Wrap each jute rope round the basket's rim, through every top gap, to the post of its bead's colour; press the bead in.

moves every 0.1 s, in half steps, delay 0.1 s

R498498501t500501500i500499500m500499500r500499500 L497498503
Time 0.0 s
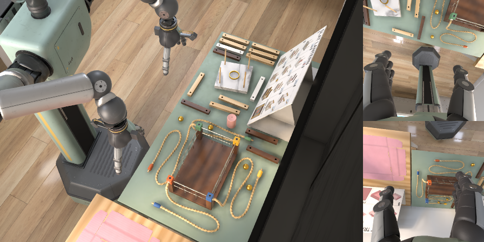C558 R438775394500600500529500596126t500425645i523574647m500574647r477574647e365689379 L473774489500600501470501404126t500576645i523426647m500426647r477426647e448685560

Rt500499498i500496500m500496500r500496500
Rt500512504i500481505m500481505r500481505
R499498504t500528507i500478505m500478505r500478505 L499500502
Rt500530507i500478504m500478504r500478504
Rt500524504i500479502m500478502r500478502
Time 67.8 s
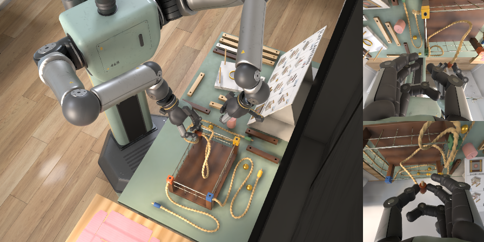C558 R493808429553581475543500590011t500484645i523524647m500513647r477479597e417713395 L520797439464590524444500417015t500516645i523481647m500484647r477522598e541706494

hold
R497498497
R497496497 L496498499
hold
L498498501
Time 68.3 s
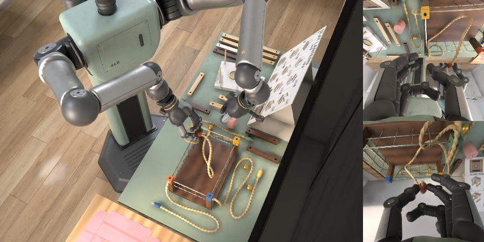C558 R493808428553581475543500590011t500484645i523524647m500513647r477479597e416714395 L520797438463590524444500417015t500516645i523481647m500484647r477522598e541706494

hold
hold
hold
hold
hold
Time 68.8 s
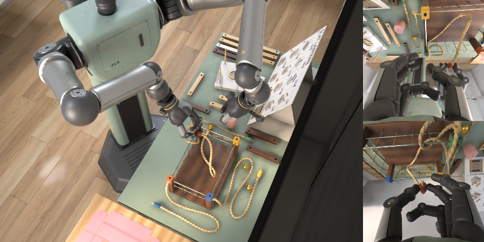C558 R493808428553581475543500590011t500484645i523524647m500513647r477479597e416713395 L520797438463590524445500417015t500516645i523481647m500484647r477522598e541706494

hold
hold
hold
hold
hold
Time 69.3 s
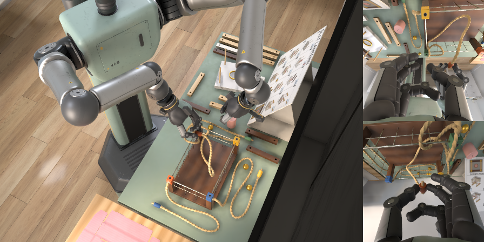C558 R493808428553581475543500590011t500484645i523524647m500513647r477479597e416713395 L520797438463590524445500417015t500516645i523481647m500484647r477522598e541706494

hold
hold
L472510459500492500500
L448524419500486500500
L436532416500486500500
L436532437500490500500
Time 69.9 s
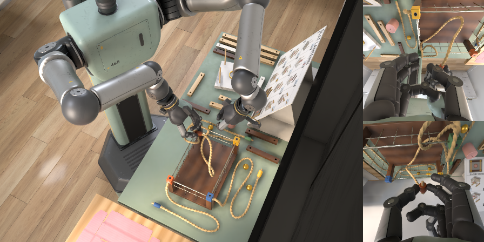C558 R493808428553581475543500590011t500484645i523524647m500513647r477479597e416713395 L513800428462590522450500413015t500516645i523481647m500484647r477522598e538711484

L443532472498494499500
R499498504 L456528500
L476516510
L492502506
hold
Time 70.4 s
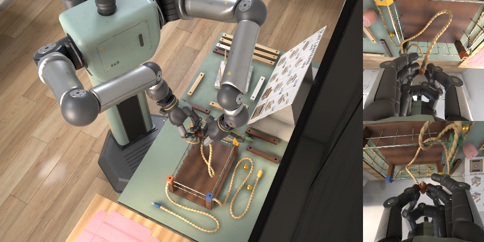C558 R493808428553581475543500590011t500484645i523524647m500513647r477479597e416714395 L502807422461590520453500412015t500516645i523481647m500484647r477522598e538716481

hold
Lt500494500i500509500m500508500
Li500516496m500512497
Li500516495
Li500512496
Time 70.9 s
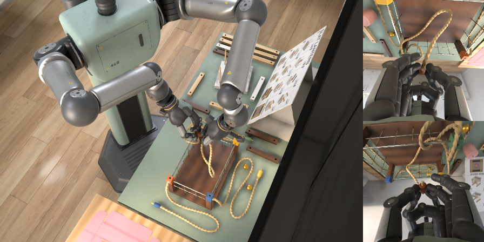C558 R493808428553581475543500590011t500484645i523524647m500513647r477479597e416714395 L502807422461590520453500412006t500513645i523487646m500489647r477522598e538716481

Li500506498
hold
hold
hold
hold
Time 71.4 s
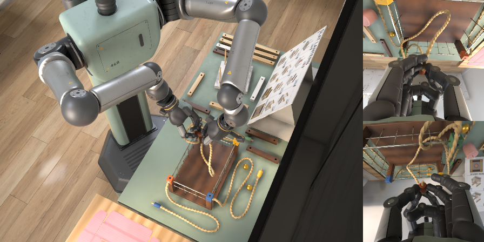C558 R493808428553581475543500590011t500484645i523524647m500513647r477479597e416714395 L502807422461590520453499412003t500512645i523499642m500491646r477522598e538716481

hold
L498500501
L497500503
hold
hold
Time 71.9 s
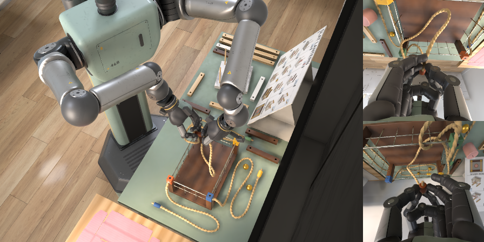C558 R493808428553581475543500590011t500484645i523524647m500513647r477479597e416714395 L502807422461590520453500412003t500512645i523499642m500491646r477522598e538717481

hold
Rt500492500m500506500
Rt500491499m500505499
Rm500505499
Rt500493500m500506500
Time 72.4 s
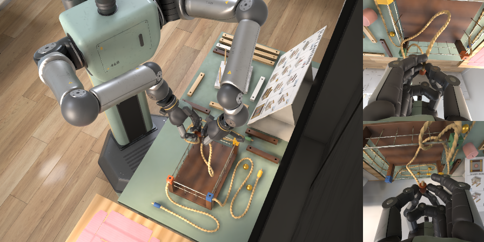C558 R493808428553581475543500590018t500480644i523524647m500516647r477479597e416714395 L502807423461590520453499412003t500512646i523499642m500491646r477522598e538717481

Rt500498501m500504500
Rt500501501
hold
L498498501
hold
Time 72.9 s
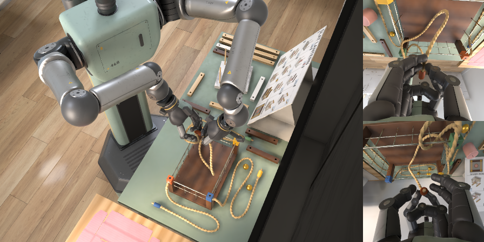C558 R493808428553581475543500590027t500476645i523524647m500521647r477479597e416714395 L502807423461590520453499412003t500512646i523499642m500491646r477522598e538717481

hold
hold
hold
R496498505
hold
